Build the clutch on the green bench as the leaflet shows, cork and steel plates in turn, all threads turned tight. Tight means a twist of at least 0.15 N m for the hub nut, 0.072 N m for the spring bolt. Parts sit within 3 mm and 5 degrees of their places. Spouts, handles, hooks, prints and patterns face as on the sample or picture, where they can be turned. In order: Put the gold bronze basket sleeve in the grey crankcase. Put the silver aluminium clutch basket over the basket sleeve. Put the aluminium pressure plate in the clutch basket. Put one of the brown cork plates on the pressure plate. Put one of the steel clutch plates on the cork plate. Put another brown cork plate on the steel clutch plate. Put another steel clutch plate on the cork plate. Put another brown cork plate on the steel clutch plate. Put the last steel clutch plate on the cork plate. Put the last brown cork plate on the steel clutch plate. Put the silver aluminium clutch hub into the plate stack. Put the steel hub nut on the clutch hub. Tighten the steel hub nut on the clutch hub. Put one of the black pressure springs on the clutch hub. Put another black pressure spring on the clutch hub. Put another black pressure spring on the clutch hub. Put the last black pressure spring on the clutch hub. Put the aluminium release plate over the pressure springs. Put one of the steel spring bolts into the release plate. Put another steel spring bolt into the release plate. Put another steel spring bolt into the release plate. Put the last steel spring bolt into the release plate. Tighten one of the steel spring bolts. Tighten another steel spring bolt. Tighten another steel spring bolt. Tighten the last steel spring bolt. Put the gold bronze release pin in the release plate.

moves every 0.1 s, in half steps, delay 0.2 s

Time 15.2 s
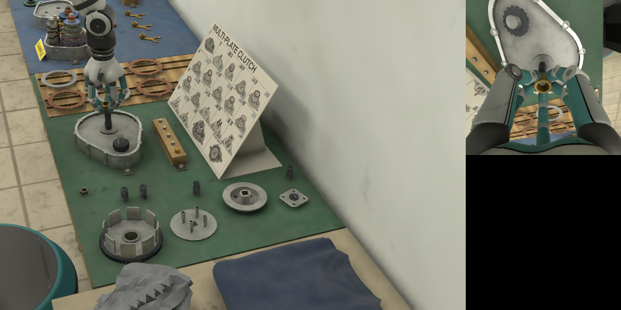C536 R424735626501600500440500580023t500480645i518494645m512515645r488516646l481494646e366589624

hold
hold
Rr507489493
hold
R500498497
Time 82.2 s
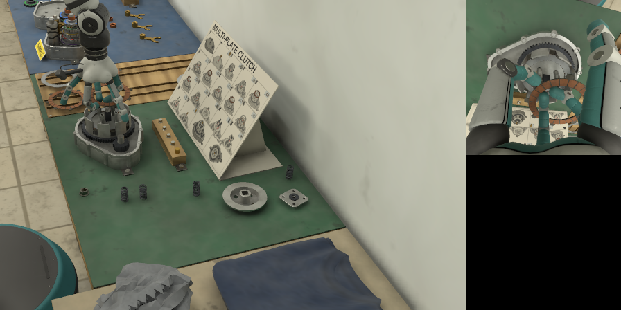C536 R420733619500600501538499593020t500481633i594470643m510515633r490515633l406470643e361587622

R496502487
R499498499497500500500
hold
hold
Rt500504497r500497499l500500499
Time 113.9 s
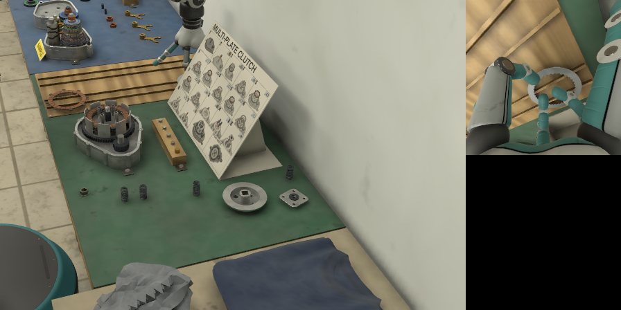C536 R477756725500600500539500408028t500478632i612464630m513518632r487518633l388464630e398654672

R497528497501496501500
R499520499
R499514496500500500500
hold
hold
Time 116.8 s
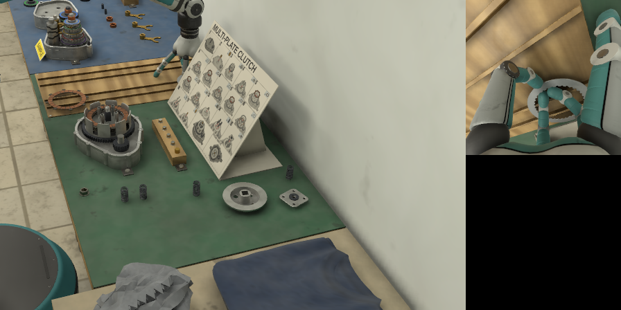C536 R475764725500600500544500410014t500485631i603467637m508512632r491512631l397466637e399659673

R486476489t500502499i495502503l506502503
R475478480500506500500
R463476472500508500500r501498499
R446470460500512500500t500501500
R431464450500516500500
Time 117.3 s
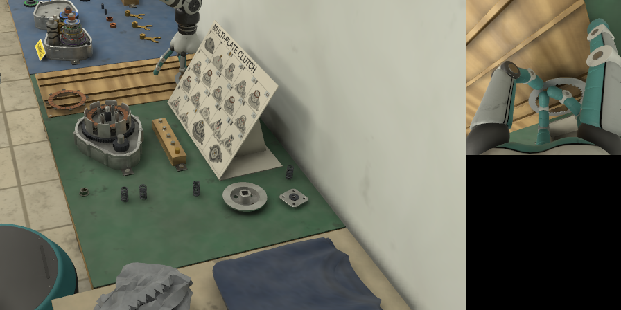C536 R473760724500600500543500410013t500486630i595469643m508512632r492513632l405469642e397650672

R421460446500520500500
R417458442500522500500
R417460439499524501500
R418460435499526501500
R428460428499528501500
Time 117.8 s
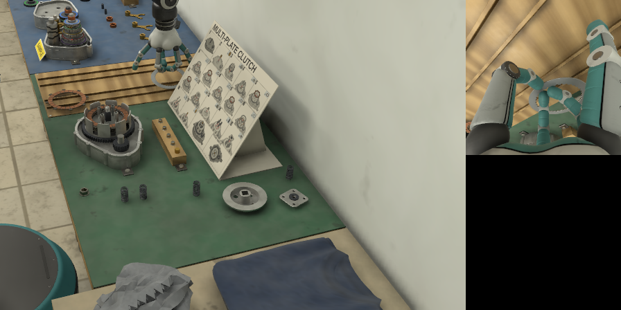C536 R454751711501600500528500404013t500487630i594470643m508512632r492513632l406470642e389623666

R441462418499528501500
R462466405500528503500
R480470398500528503500
R489470395499528501500
R493472394497528500500
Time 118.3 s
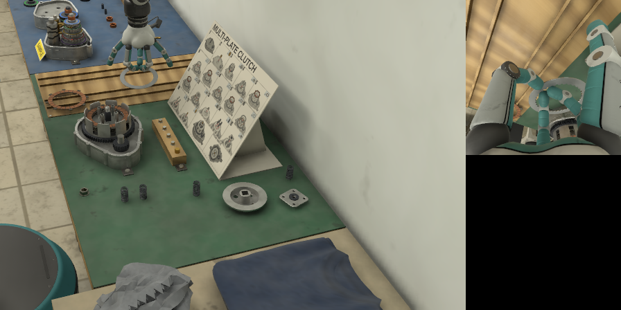C536 R438741691500600500503500400013t500487630i594470643m508512632r492513632l406470642e378604654

R493472394499526501500
R493472394500526500500
R489478393500524500500
R483486395497522500500
R477498407497520500500
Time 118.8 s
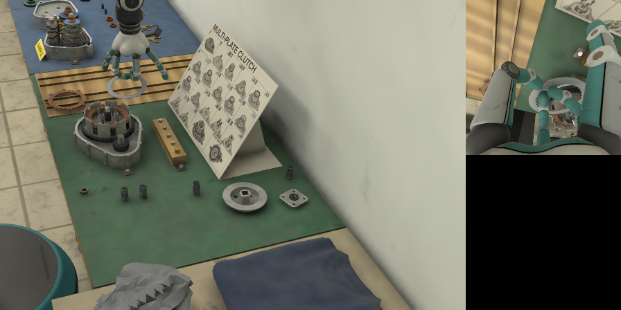C536 R436734663500600501477501403013t500487630i594470643m508512632r492513633l406470642e373594639

R475508421499516501500
R473514439499510501500
R479514456499506499500
R487508476499504499500
R494500492
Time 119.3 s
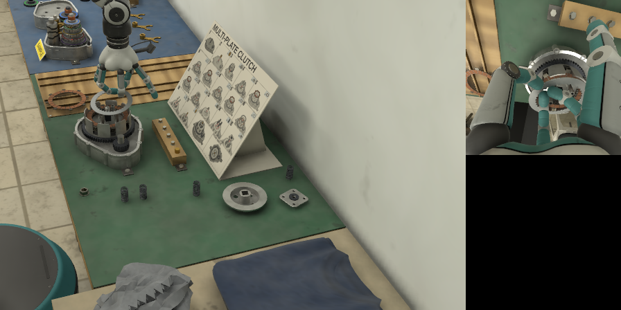C536 R430734640499600500461500408013t500487630i594470643m508512632r492513633l406470642e369591630

hold
hold
hold
hold
R499506496497502503500
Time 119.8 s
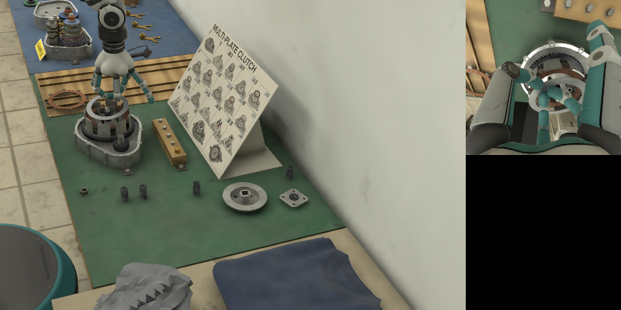C536 R429736637500600500460500408013t500487630i594470643m508512632r492513633l406470642e369591629

R500514494494504503500
R500518494
R497516497499500501500
R497516497
R499514499
R499508499
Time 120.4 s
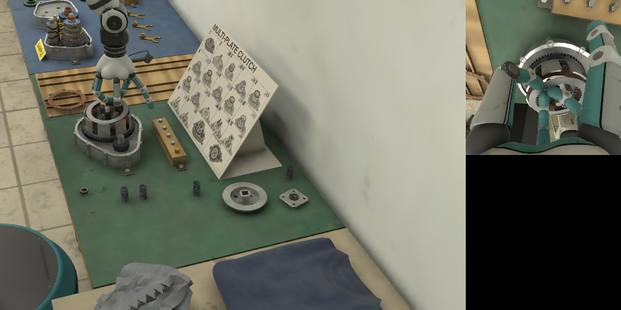C536 R429739636498600497458497409013t500487630i594470643m508512632r492513633l406470642e372593629

hold
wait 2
Ri505498497m500499499r500499499l495498498
Rt500498501i513496492m501500500r499500500l487496492
Rt500497502i513496491m502502500r498501500l487496491
Rt500496502i512496491l488496491
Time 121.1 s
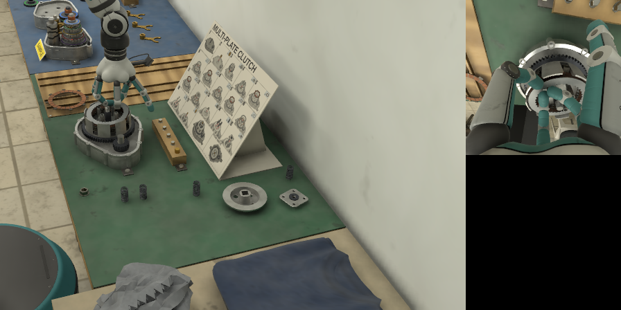C536 R429741636498600497459497409012t500486631i594470643m508512632r492512632l405469642e374594630

Rt500497502i508497493m502502501r498502501l491497492
R499500499t500499501i507497494m502502501
Rm501502501
hold
hold
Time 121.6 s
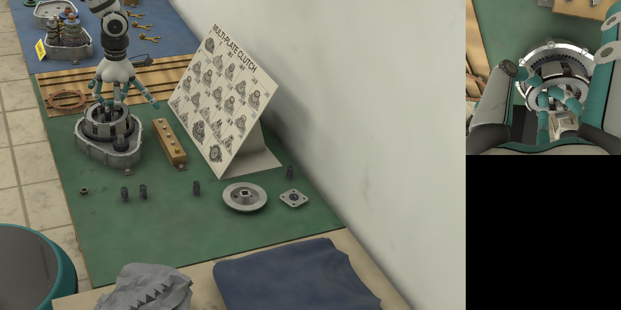C536 R429741636498600497459497409018t500482633i611464631m510513632r490513633l389464631e374594630

R499500499m500501501
hold
hold
Rm499501501
hold
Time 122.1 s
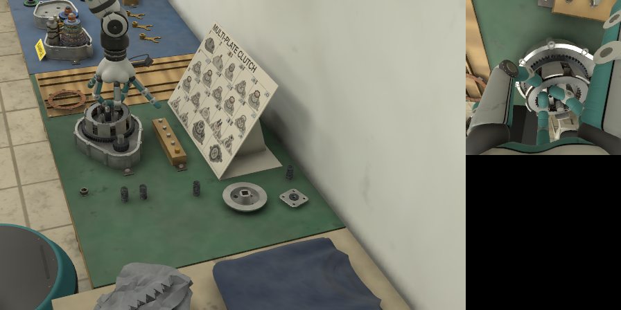C536 R429742636498600497459497409019t500483633i613463629m511514633r490514633l388464629e374594630

R499494499
R499488499
R499480499r501500499
R500478500m499499499
R500482500m500499499
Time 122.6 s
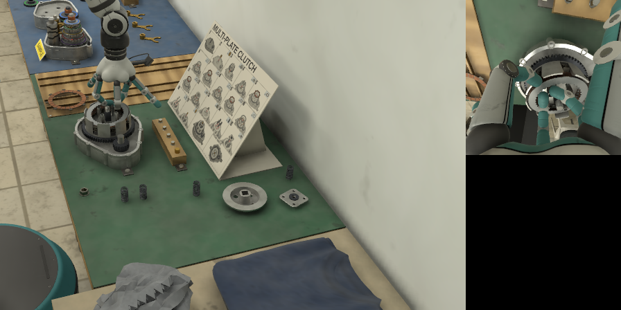C536 R429741636498600497459497409019t500483633i613463629m510515633r490514633l388464629e374593630

hold
R499496499
hold
Rr500499500
R499492499
R499484499
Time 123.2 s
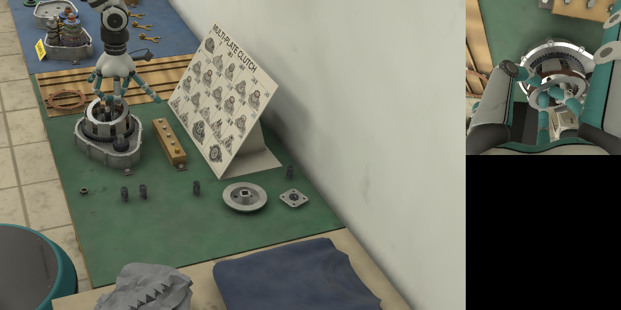C536 R429737636498600497459497409018t500483633i613463629m510514633r490514632l388464629e371592629

R499478499
R499476499
R499480499
R499490499
R499496499
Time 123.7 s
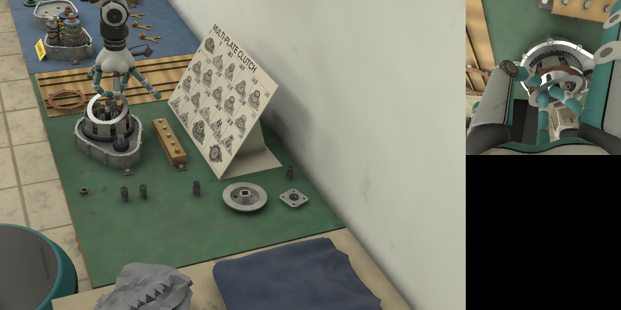C536 R429733636498600497459497409018t500483633i613463629m510514633r490514633l388464629e368590629

hold
hold
B500499500
B500498500
B499497500
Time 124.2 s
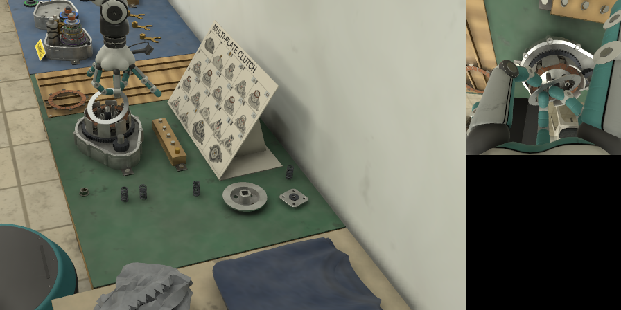C536 R429732636498600497459497409018t500483633i613463629m510514633r490514633l388464629e367590629

B499495500
B499494500
B499493500
B499492500
B499490500
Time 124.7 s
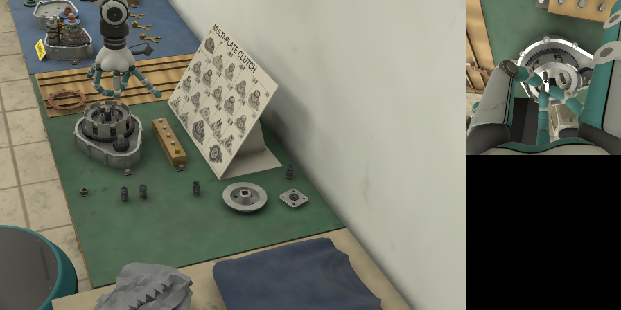C536 R429732634498600497459497409018t500483633i613463629m510514633r490514633l388464629e368590627

B499490500
B498490500
B498490500
B498490500
B499490500
